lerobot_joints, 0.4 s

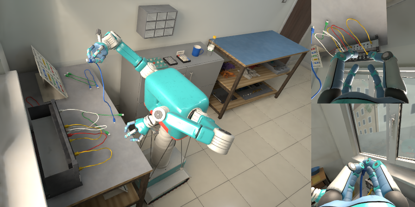R joints 126 68 -72 96 75 -28 -167, 545 -76 601, 73 68 6, 42 -38 -82, 4, tips 0 1 121, 7 0 123, 0 18 122, -10 0 121. L joints 128 82 -93 126 96 -56 2, 466 178 284, 56 -33 -76, -14 87 -48, 36, tips 0 25 123, 24 0 123, 0 -24 123, -25 0 123. Torso joints 293. Base. Camera 876 798 1164, -50 -57 -66, -82 55 14
{"right_j1.pos": 125.9, "right_j2.pos": 67.6, "right_j3.pos": -72.0, "right_j4.pos": 95.7, "right_j5.pos": 75.3, "right_j6.pos": -27.9, "right_j7.pos": -167.2, "right_grip.pos": 3, "right_thumb_x.pos": 0.0, "right_thumb_y.pos": 0.9, "right_thumb_z.pos": 120.9, "right_index_x.pos": 6.7, "right_index_y.pos": 0.0, "right_index_z.pos": 122.5, "right_middle_x.pos": 0.0, "right_middle_y.pos": 18.0, "right_middle_z.pos": 122.4, "right_ring_x.pos": -9.6, "right_ring_y.pos": 0.0, "right_ring_z.pos": 120.9, "left_j1.pos": 127.5, "left_j2.pos": 81.8, "left_j3.pos": -93.0, "left_j4.pos": 125.7, "left_j5.pos": 95.9, "left_j6.pos": -55.6, "left_j7.pos": 2.5, "left_grip.pos": 28, "left_thumb_x.pos": 0.0, "left_thumb_y.pos": 24.8, "left_thumb_z.pos": 122.9, "left_index_x.pos": 24.5, "left_index_y.pos": 0.0, "left_index_z.pos": 123.3, "left_middle_x.pos": 0.0, "left_middle_y.pos": -24.3, "left_middle_z.pos": 123.4, "left_ring_x.pos": -25.3, "left_ring_y.pos": 0.0, "left_ring_z.pos": 123.3, "t1.pos": 293.5, "forward.pos": 0.0, "left.pos": 0.0, "turn_left.pos": 0.0}

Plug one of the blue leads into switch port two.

{"right_j1.pos": 132.2, "right_j2.pos": 54.8, "right_j3.pos": -82.1, "right_j4.pos": 80.3, "right_j5.pos": 68.9, "right_j6.pos": -7.1, "right_j7.pos": -166.7, "right_grip.pos": 0, "right_thumb_x.pos": 0.0, "right_thumb_y.pos": 23.2, "right_thumb_z.pos": 101.5, "right_index_x.pos": -28.1, "right_index_y.pos": 0.0, "right_index_z.pos": 88.7, "right_middle_x.pos": 4.0, "right_middle_y.pos": -18.9, "right_middle_z.pos": 92.5, "right_ring_x.pos": 18.4, "right_ring_y.pos": 4.0, "right_ring_z.pos": 96.4, "left_j1.pos": 125.8, "left_j2.pos": 65.6, "left_j3.pos": -93.1, "left_j4.pos": 126.6, "left_j5.pos": 80.0, "left_j6.pos": -49.3, "left_j7.pos": 20.2, "left_grip.pos": 28, "left_thumb_x.pos": 0.0, "left_thumb_y.pos": 24.8, "left_thumb_z.pos": 122.9, "left_index_x.pos": 24.6, "left_index_y.pos": 0.0, "left_index_z.pos": 123.3, "left_middle_x.pos": 0.0, "left_middle_y.pos": -23.7, "left_middle_z.pos": 123.5, "left_ring_x.pos": -24.7, "left_ring_y.pos": 0.0, "left_ring_z.pos": 123.3, "t1.pos": 292.8, "forward.pos": 0.0, "left.pos": 0.0, "turn_left.pos": 0.0}
